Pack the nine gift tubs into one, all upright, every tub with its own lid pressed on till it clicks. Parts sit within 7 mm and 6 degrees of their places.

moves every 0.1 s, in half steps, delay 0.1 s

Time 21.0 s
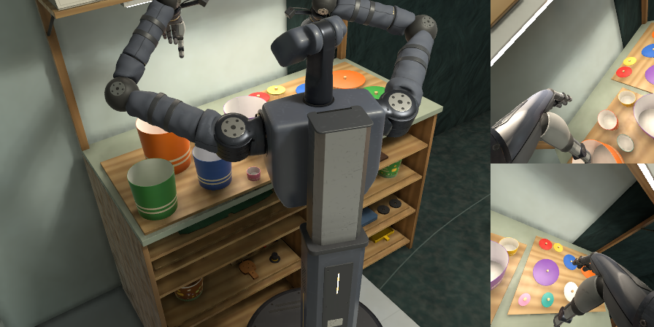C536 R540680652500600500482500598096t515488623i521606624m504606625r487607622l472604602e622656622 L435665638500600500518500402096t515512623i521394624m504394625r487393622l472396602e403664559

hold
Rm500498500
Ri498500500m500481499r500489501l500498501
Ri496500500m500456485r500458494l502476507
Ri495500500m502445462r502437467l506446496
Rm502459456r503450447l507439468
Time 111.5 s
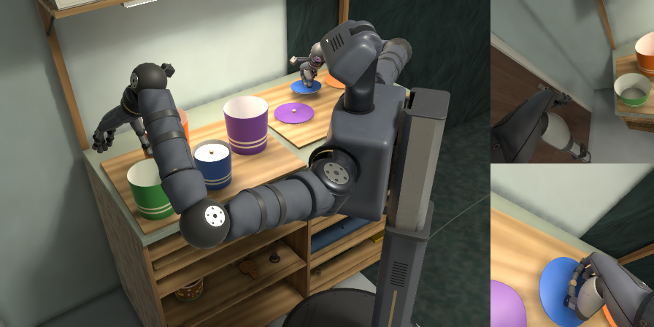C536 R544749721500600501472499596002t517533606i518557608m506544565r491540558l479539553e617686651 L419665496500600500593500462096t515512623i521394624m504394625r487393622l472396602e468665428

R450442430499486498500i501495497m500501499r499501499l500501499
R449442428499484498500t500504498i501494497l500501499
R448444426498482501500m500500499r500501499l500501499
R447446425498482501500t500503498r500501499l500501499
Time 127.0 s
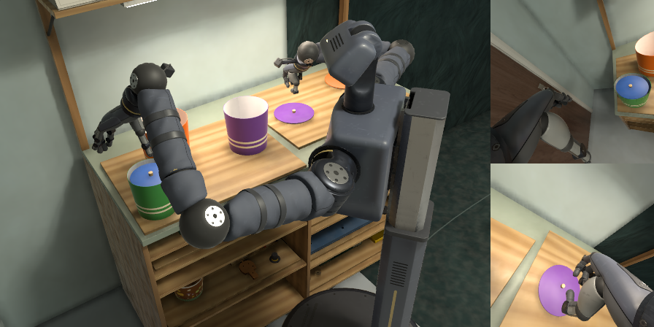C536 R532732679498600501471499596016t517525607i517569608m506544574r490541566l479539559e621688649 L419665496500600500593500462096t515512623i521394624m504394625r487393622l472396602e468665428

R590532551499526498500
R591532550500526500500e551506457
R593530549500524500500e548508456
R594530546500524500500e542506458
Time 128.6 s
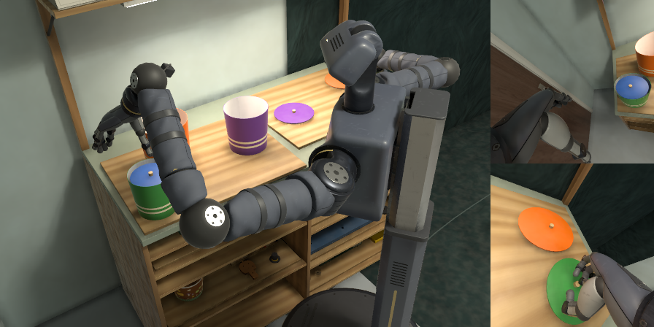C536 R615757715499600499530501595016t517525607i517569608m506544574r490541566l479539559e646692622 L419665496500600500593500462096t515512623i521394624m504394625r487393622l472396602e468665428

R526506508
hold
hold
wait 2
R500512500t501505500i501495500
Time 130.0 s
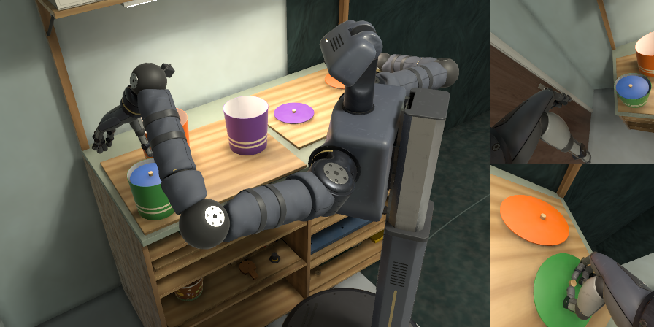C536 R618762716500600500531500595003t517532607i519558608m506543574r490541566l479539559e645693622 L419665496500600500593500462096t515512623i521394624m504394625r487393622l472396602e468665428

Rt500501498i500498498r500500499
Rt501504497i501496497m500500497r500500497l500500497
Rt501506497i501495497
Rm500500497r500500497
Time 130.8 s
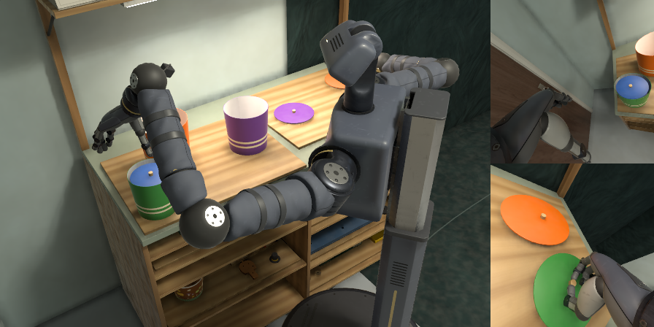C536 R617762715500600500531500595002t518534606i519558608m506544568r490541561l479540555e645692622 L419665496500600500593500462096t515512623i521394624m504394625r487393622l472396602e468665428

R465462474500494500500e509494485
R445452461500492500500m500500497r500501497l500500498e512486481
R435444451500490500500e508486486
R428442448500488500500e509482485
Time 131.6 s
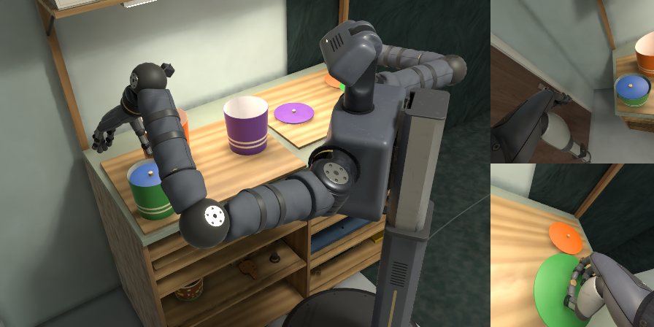C536 R591740696500600500514500599002t518534606i519558608m506545563r490542556l478541551e648687617 L419665496500600500593500462096t515512623i521394624m504394625r487393622l472396602e468664428

R423450444500482500500e494490513
R422452445500480500500e491492520
R422454445498478501500e486494527
R421456443498478501500e481496535
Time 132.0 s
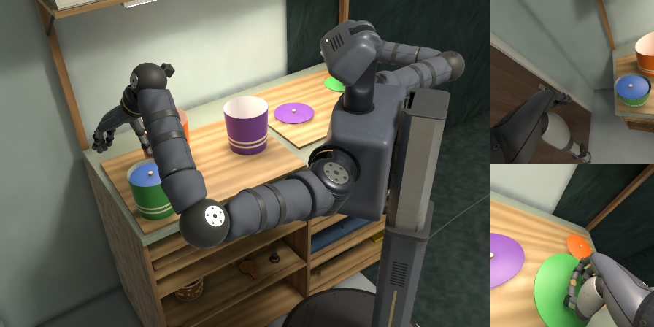C536 R574729683500600500499500600002t518534606i519558608m506545563r490542556l478541551e646685621 L419665496500600500593500462096t515512623i521394624m504394625r487393622l472396602e468664428

R421458443498478501500e476496541
R420460441498476501500e470498547
R420462441500476500500e462498553 Le501500502
R420462441500476500500e451498558
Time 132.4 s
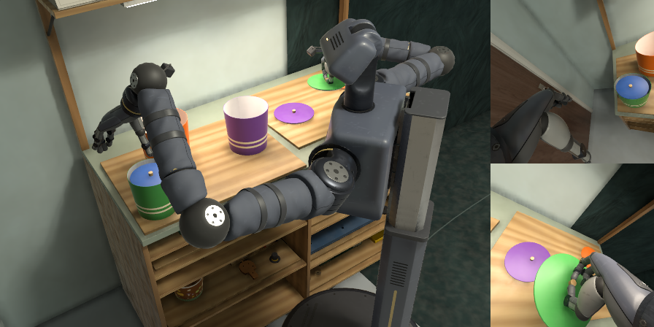C536 R556720670500600501482499598002t518534606i519558608m506545563r490542556l478541551e640685631 L419665496500600500593500462096t515512623i521394624m504394625r487393622l472396602e469664427

R420464441497474499500e447500563
R419468440497474499500e433498567
R419472440498474501500
R417472441500472500500t501504498r500501499
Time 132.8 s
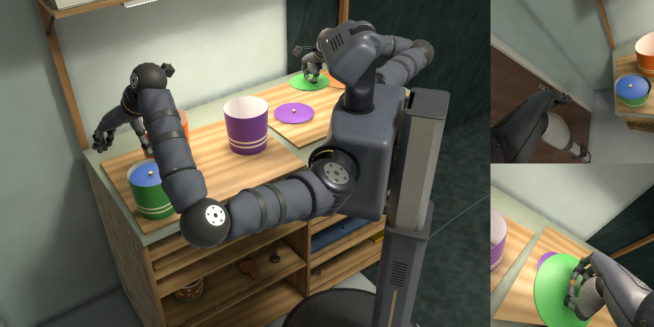C536 R538713656500600500463500593002t518534606i519558608m506545563r490542556l478541551e625684645 L419665496500600500593500462096t515512623i521394624m504394625r487393622l472396602e469664427

R416474439500472500500
R416476439498472501500t500502499i500496498
R416478439498472501500t500503499i500495498
R416482439500472500500i500496498
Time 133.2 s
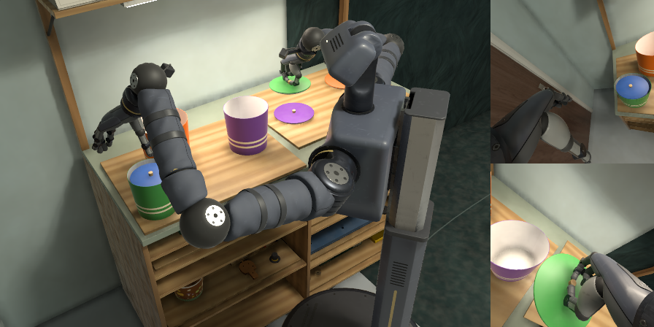C536 R520707643500600500444500583002t518534606i518558608m506545563r490543556l478541551e602684658 L419665496500600500593500462096t515512623i521394624m504394625r487393622l472396602e469664427

R415484437500470500500t500502499m500500501r500500501
R415486437500470500500m500500502l500500501e388490519
R415488437498472501500
R415490437498472501500r500500501
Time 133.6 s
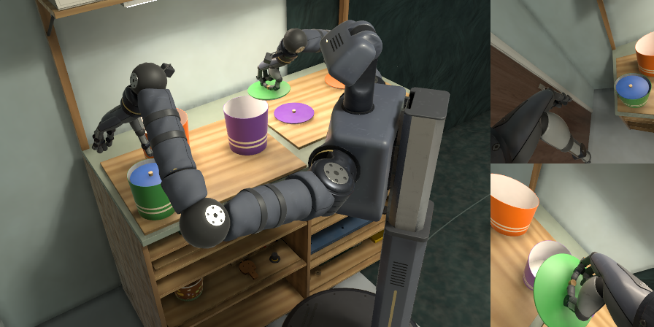C536 R501704629500600500427501568003t518533606i518558608m506545564r490543557l478541552e577682663 L419665496500600500593500462096t515512623i521394624m504394625r487393622l472396602e469664427

R416494436500470500500
R415496437501470502500
R415498437499472503500t500503498i501495497m500500499r500500499
R415500437498474501500t500504498l500500499
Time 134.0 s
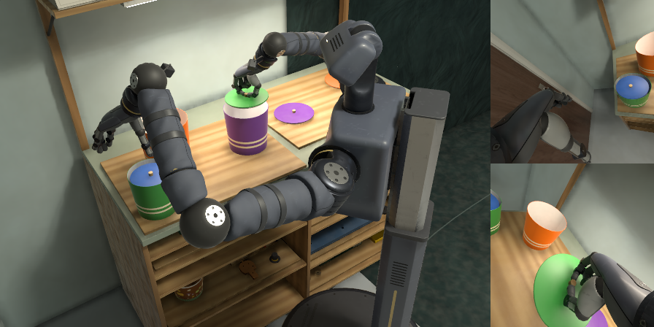C536 R482703615501600500413501550003t518533606i518558608m506545564r490542557l478541552e554681660 L419665496500600500593500462096t515512623i521394624m504394625r487393622l472396602e469664427

R415502437499474503500i501494497r500501499
R416506436501474502500t500505498m500500499
R415510437501474502500r500501499
R415510437498474501500
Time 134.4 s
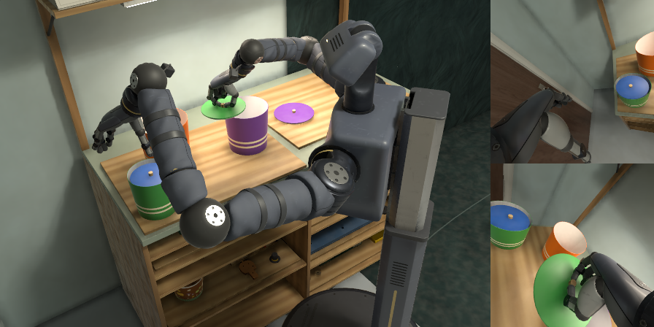C536 R463704601501600500405500532002t518533606i518557608m506545563r490543556l478541551e535682653 L419665496500600500593500462096t515512623i521394624m504394625r487393622l472396602e469664427

R416512439498476501500
R416516439499478503500
R416518439499478503500
R416520439499478503500
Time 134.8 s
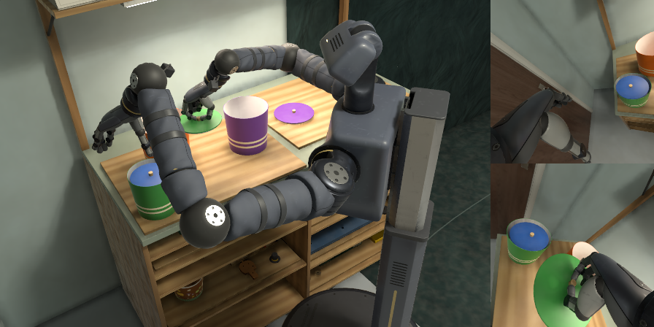C536 R444708587501600500401501514002t518533606i518557608m506545563r490543556l478541551e519683642 L419665496500600500593500462096t515512623i521394624m504394625r487393622l472396602e469664427

R416522439499480503500
R417524441499482503500
R417526441499484503500
R418528442501484502500
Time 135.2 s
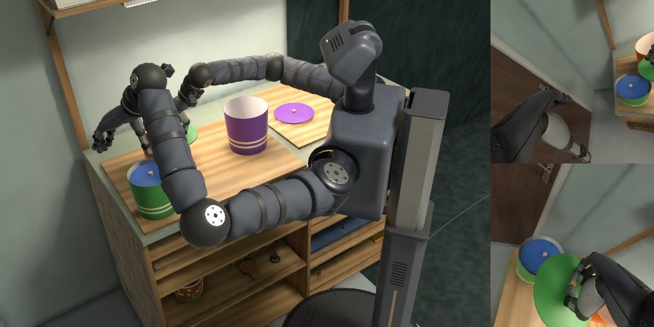C536 R426713573501600500400501500002t518533606i518557608m506545563r490543556l478541551e507684628 L419665496500600500593500462096t515512623i521394624m504394625r487393622l472396602e469664427

R422530445500486500500
R429528449498488501500
R445524461499492503500
R462516476499496503500
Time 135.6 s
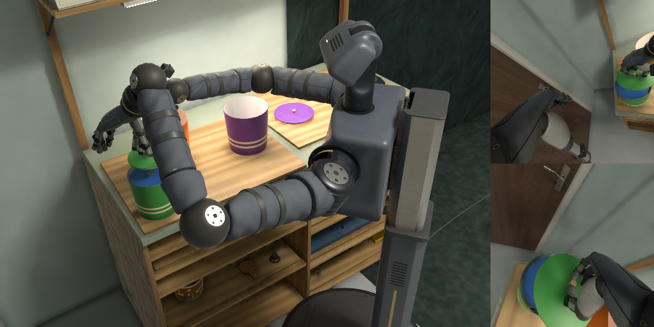C536 R411719561501600500400501490002t518533606i518557608m506545563r490543556l478541551e498686612 L419665496500600500593500462096t515512623i521394624m504394625r487393622l472396602e469664427

R480506491499498503500
hold
R501500502
hold
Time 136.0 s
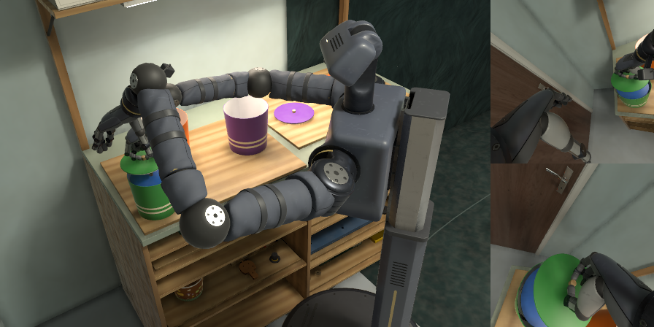C536 R408720560500600500401500489002t518533606i518557608m506545563r490543556l478541551e497686609 L419665496500600500593500462096t515512623i521394624m504394625r487393622l472396602e469664427

R502502499
R514516489500498500500
R528530481
R522532486500498500500
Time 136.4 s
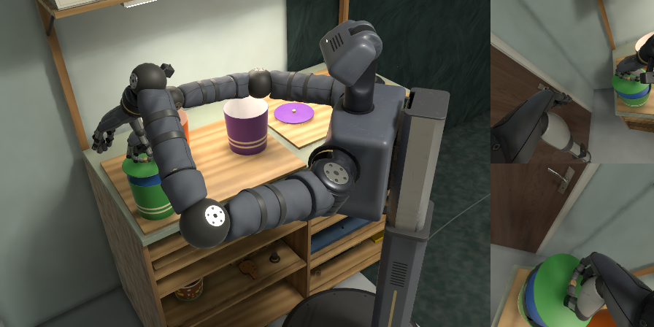C536 R411723557500600500401500488002t518533606i518557608m506545563r490543556l478541551e498688611 L419665496500600500593500462096t515512623i521394624m504394625r487393622l472396602e469664427

R508526498
R500518500499498498500
R499510498
R496506498
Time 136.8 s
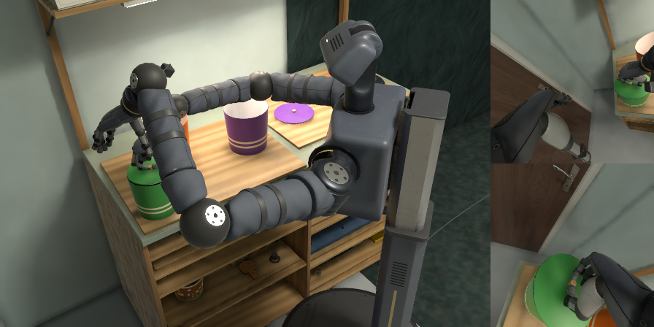C536 R412728557501600500401501487002t518533606i518557608m506545563r490543556l478541551e498690611 L419665496500600500593500462096t515512623i521394624m504394625r487393622l472396602e469664427

R495504499
R497504499499500503500
R500504500500500504500
hold
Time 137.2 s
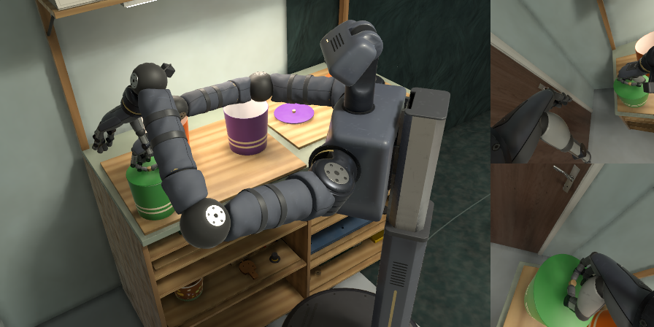C536 R411728557499600500401499487002t518534606i518557608m506545563r490543556l478541551e498691611 L419665496500600500593500462096t515512623i521394624m504394625r487393622l472396602e469664427

hold
hold
R498496501499500498500
R500490500500502496500
R503490501501512497500
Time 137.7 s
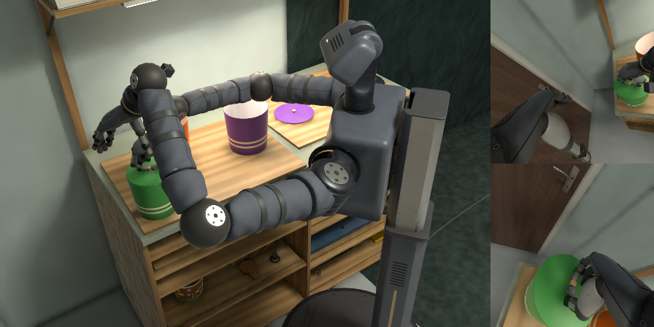C536 R411727557500600499401500488002t518534606i518557608m506545563r490543556l478541551e498690611 L419665496500600500593500462096t515512623i521394624m504394625r487393622l472396602e469664427

R504494500500522500500
R503502501500516500500
R501508502
R497510502
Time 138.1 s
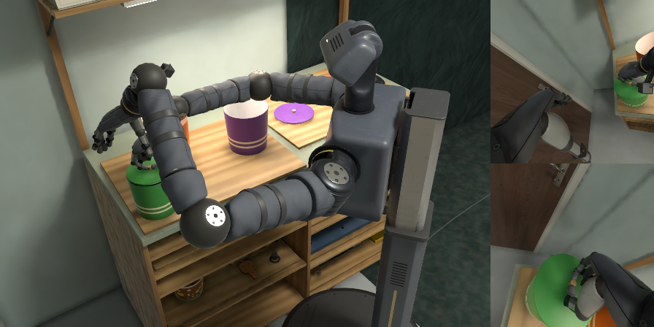C536 R412727557501600499400501498002t518534606i518557608m506545563r490543556l478541551e497689610 L419665496500600500593500462096t515512623i521394624m504394625r487393622l472396602e469664427

R494506501
R497504499501500502500
R500502500500500504500
hold
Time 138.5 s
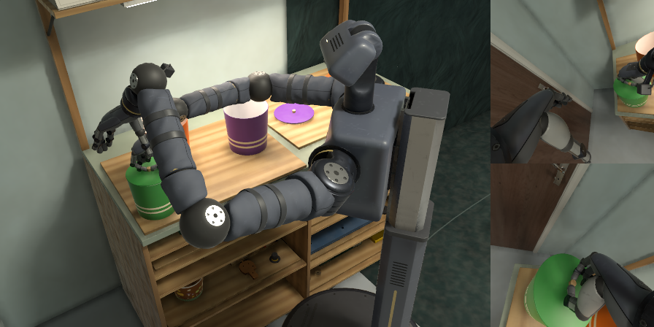C536 R411728557499600500400499498002t518533606i518557608m506545563r490543556l478541551e497690610 L419665496500600500593500462096t515512623i521394624m504394625r487393622l472396602e469664427

hold
R500500500
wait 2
R500502500
R500504500
R500504500
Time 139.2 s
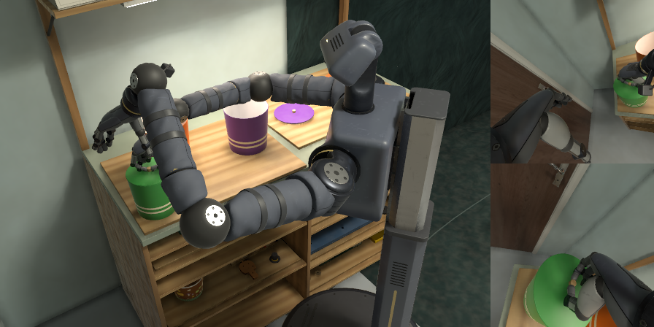C536 R411729557499600500400499498002t518533606i518557608m506545563r490543556l478541551e497690610 L419665496500600500593500462096t515512623i521394624m504394625r487393622l472396602e469664427

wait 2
R500514500
R500526500
R500536500
R498544501
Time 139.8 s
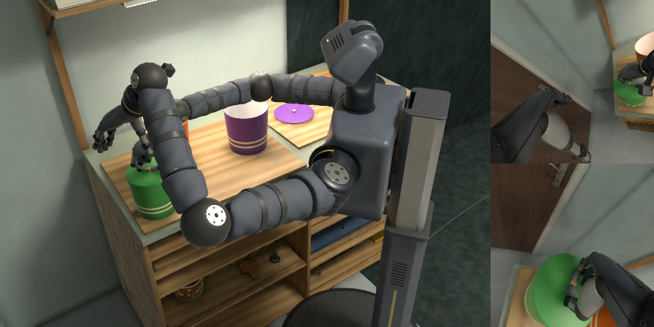C536 R411729557497600499400497498002t518534605i519558607m506545563r490543556l478541551e498691610 L420665496500600500593500462096t515512623i521394624m504394625r487393622l472396602e469664427

R498544501
R496544500
R496544500
hold
R496540500
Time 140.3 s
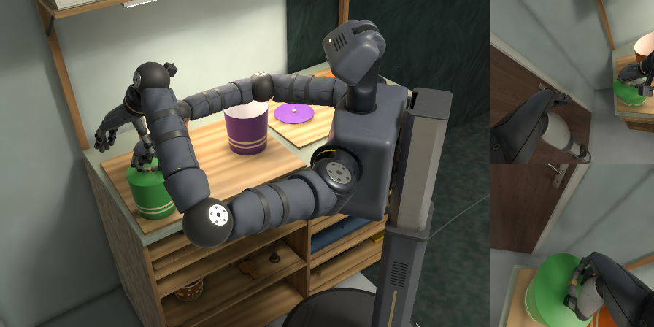C536 R412729557496600499400496498002t518534604i519559606m506545563r490543556l478541551e498691611 L420665496500600500593500462096t515512623i521394624m504394625r487393622l472396602e469664427

R496524500
R497508502
R498500501
R501494502
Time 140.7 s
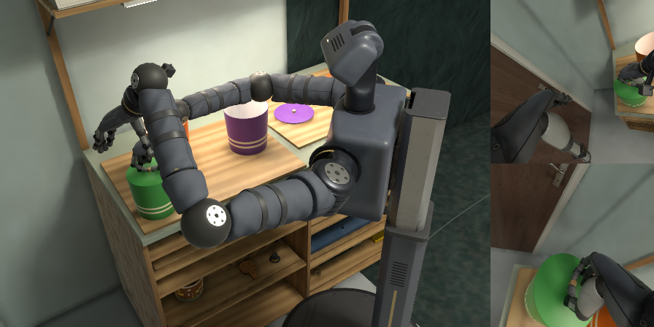C536 R411729557498600499400498498002t518534606i518558607m506545563r490543556l478541551e497690611 L419665496500600500593500462096t515512623i521394624m504394625r487393622l472396602e469664427

R513488506500502500500
R526480512
R541470522500504500500t500506497e516492537
R554460530500506500500e525492548
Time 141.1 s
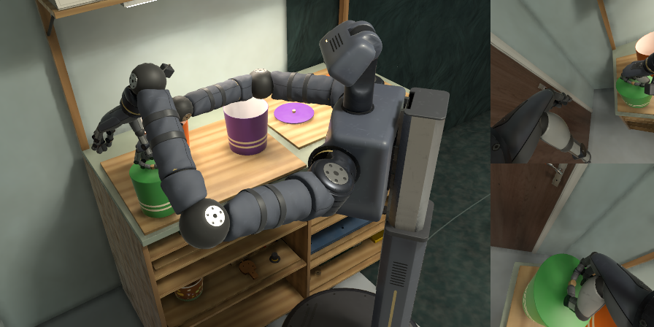C536 R416725559498600500400498500002t518533607i518557608m506545563r490543556l478541551e500689616 L419665496500600500593500462096t515512623i521394624m504394625r487393622l472396602e469664428

R566452539500506500500 Le497500502
R572446545500508500500
R575446550500510500500
R573438551500512500500
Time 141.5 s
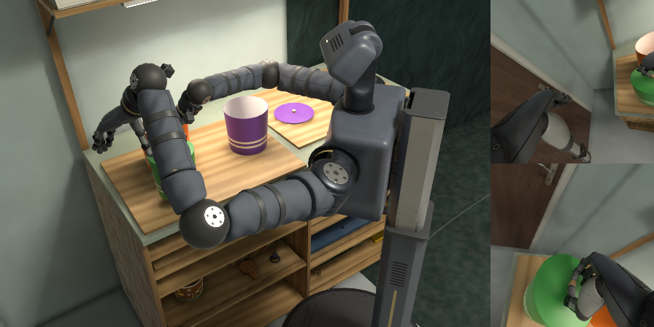C536 R431715569497600500400497506002t518534606i518558608m506545563r490543556l478541551e508686629 L419665496500600500593500462096t515512623i521394624m504394625r487393622l472396602e468665428

R572442552501512497500
R568440554501512497500
R565438556500514500500
R563436557500514500500
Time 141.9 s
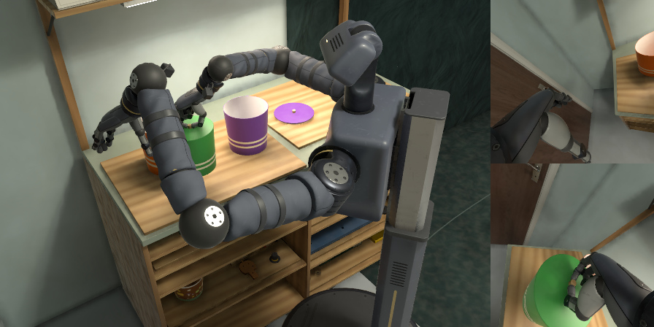C536 R446702581497600500401497516002t518534606i518558608m506545563r490543556l478541551e518680640 L419665496500600500593500462096t515512623i521394624m504394625r487393622l472396602e468665428

R561436561501514497500
R559436562501514497500
R559438565500514500500
R558442568500514500500
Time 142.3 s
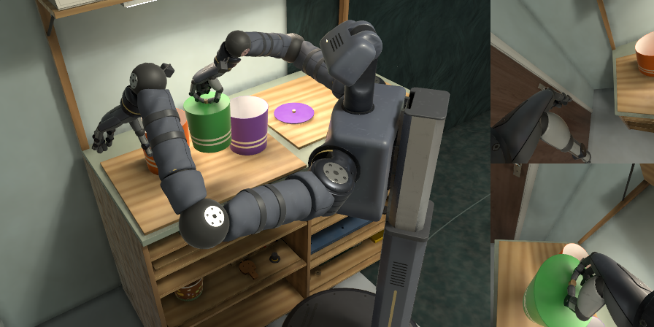C536 R459689595497600500404497527002t517534606i518558608m506545563r490543556l478541551e529674648 L419665496500600500593500462096t515512623i521394624m504394625r487393622l472396602e468665428

R558450575500514500500
R556460580500514500500
R554474584502516499500
R552486588501514497500
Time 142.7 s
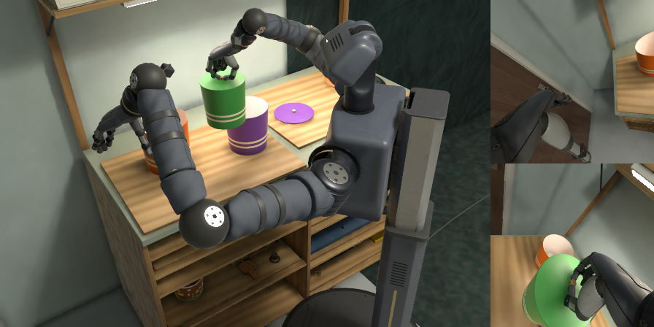C536 R472681612497600501407496537002t517534606i518558608m506545563r490543556l478541551e544672656 L419665496500600500593500462096t515512623i521394624m504394625r487393622l472396602e468665428

R550498589499512498500
R544510588500512500500
R536518579500510500500
R529520567502506499500
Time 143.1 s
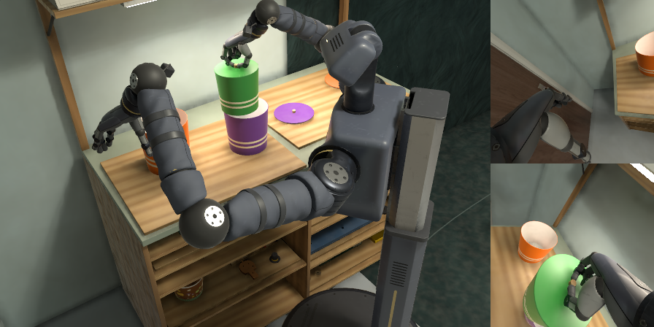C536 R481682632497600501411497545002t517534606i518558608m506545563r490543556l478541551e560676661 L419665496500600500593500462096t515512623i521394624m504394625r487393622l472396602e468665428

R519520547502504499500
R512514530
R505508516
R503500505
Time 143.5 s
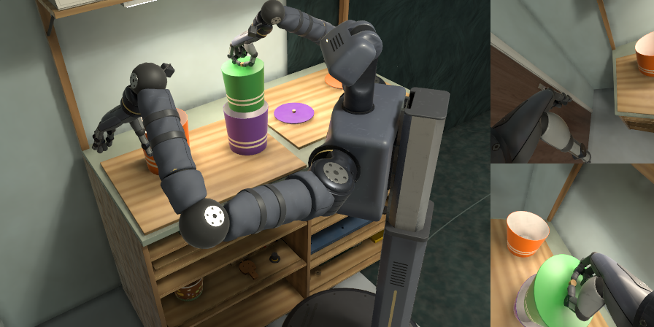C536 R484686639497600501412497547002t517534606i518558608m506545563r490543556l478541551e568679662 L419665496500600500593500462096t515512623i521394624m504394625r487393622l472396602e468665428

hold
hold
hold
hold
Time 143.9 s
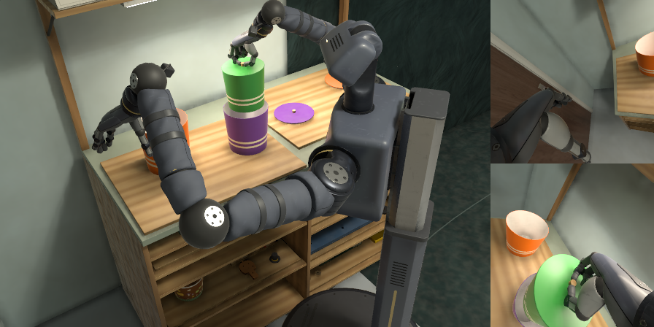C536 R484686639497600501412497547002t517534606i518558608m506545563r490543556l478541551e568679662 L419665496500600500593500462096t515512623i521394624m504394625r487393622l472396602e468665428

hold
hold
hold
hold
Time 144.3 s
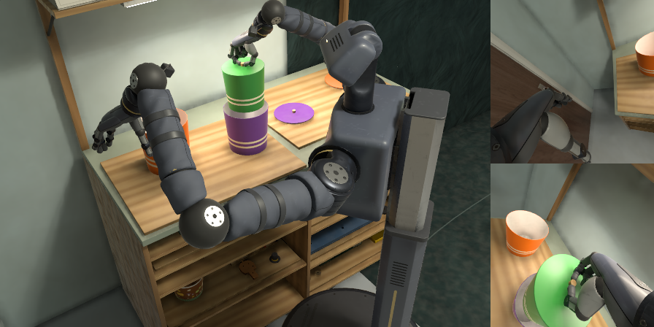C536 R484686639497600501412497547002t517534606i518558608m506545563r490543556l478541551e568679662 L419665496500600500593500462096t515512623i521394624m504394625r487393622l472396602e468665428

hold
hold
hold
hold
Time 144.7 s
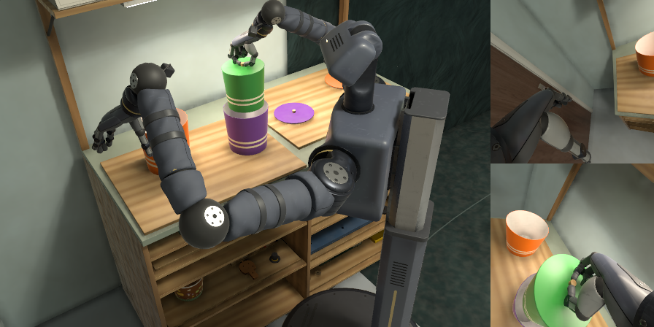C536 R484686639497600501412497547002t517534606i518558608m506545563r490543556l478541551e568679662 L419665496500600500593500462096t515512623i521394624m504394625r487393622l472396602e468665428

hold
R501518497501500502500
R501540495502500503500
R502564496
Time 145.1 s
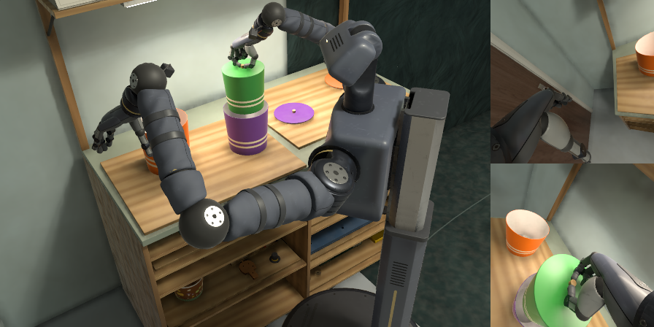C536 R484690639496600502412496547002t517534606i518558608m506545563r490543556l478541551e570681663 L419665496500600500593500462096t515512623i521394624m504394625r487393622l472396602e468665428

R502580499
R500594500
R500600500
R500596500
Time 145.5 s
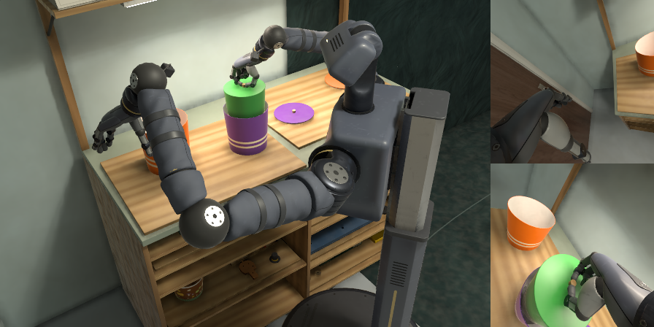C536 R484710639496600502412496547002t517534606i518558608m506545563r490543556l478541551e577687663 L419665496500600500593500462096t515512623i521394624m504394625r487393622l472396602e468665428

R501588497
R501568497
R502548499
R500528500
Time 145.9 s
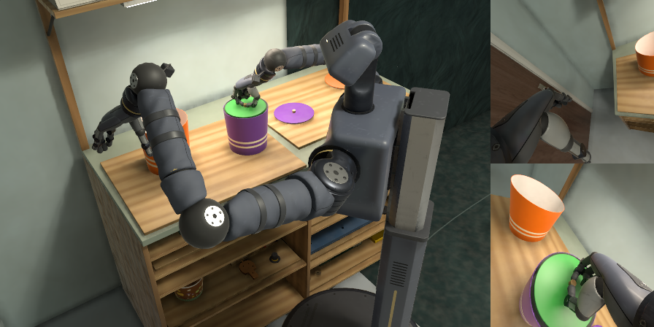C536 R484726639496600502412496547002t517534606i518558608m506545563r490543556l478541551e580690663 L419665496500600500593500462096t515512623i521394624m504394625r487393622l472396602e468665428

R500512500
R500504500
hold
hold
Rt501504498i501495497
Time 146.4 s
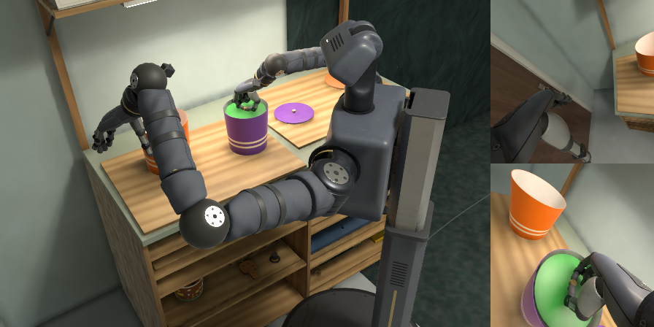C536 R484728639496600502412495547002t518534606i518558608m506545563r490543556l478541551e580691662 L419665496500600500593500462096t515512623i521394624m504394625r487393622l472396602e468665428

R500500500t500501499i500498499
R500498500t500499500i500501500
R500494500t500497500i500502500
R500486500t500496501i500503500e501488502
R504478502t500496500i500504499
R516472514500504500500t500494501i499509500m500499505r500498503l501498502
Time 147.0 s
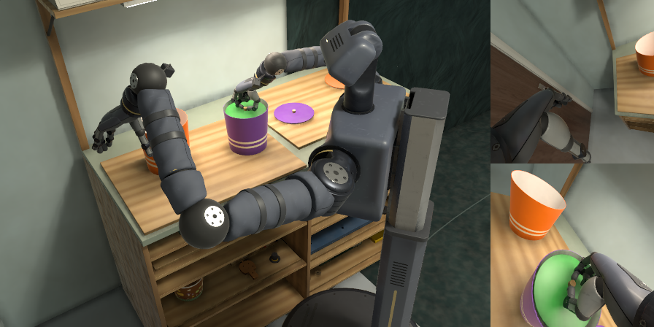C536 R484726639496600502412495547007t518530607i518561608m506545563r490543556l478541551e580689663 L419665496500600500593500462096t515512623i521394624m504394625r487393622l472396602e468665428

R529470529500508500500m500498507r500499503l501497503
R546470549497514499500t499497500m500499508r500498506l501498505
R561476566497520499500m500500506r500499503
R570502572499526498500t500500499m500501504l500500503
